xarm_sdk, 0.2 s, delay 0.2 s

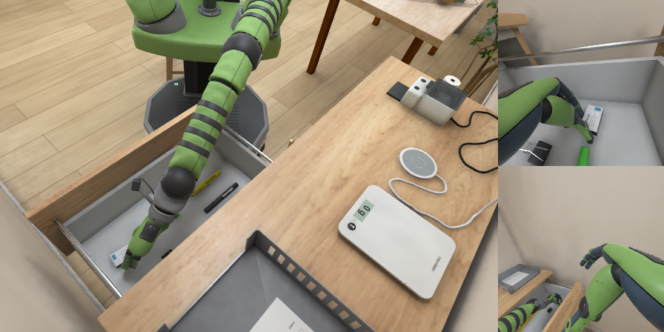R 453 -317 493, 57 47 -68, 77 -58 25, 118, tips 15 -28 141, 23 110 144, 6 110 144. L 848 -183 17, 0 -36 -93, -96 27 -10, 19, tips 16 -16 147, 15 -64 143, 6 -35 79. Camera 1145 8 845, -57 13 -81, 6 99 12
right.set_servo_cartesian([452.5, -317.2, 493.4, 159.9, -44.0, 67.4])
right.set_gripper_position(850)
right.move_thumb(15.1, -27.7, 140.8)
right.move_index(23.2, 110.2, 143.8)
right.move_middle(6.2, 110.4, 143.8)
left.set_servo_cartesian([848.2, -182.6, 17.4, -173.8, -20.1, -107.8])
left.set_gripper_position(136)
left.move_thumb(16.2, -15.7, 146.6)
left.move_index(15.1, -64.4, 143.4)
left.move_middle(6.4, -34.8, 79.3)

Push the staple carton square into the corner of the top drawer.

right.set_servo_cartesian([452.7, -317.0, 493.4, 159.8, -43.9, 67.4])
left.set_servo_cartesian([814.8, -241.5, 15.5, -175.4, -42.5, -102.1])
left.set_gripper_position(49)
left.move_thumb(15.2, -24.8, 147.1)
left.move_index(16.1, -58.0, 142.2)
left.move_middle(6.6, -34.9, 75.1)
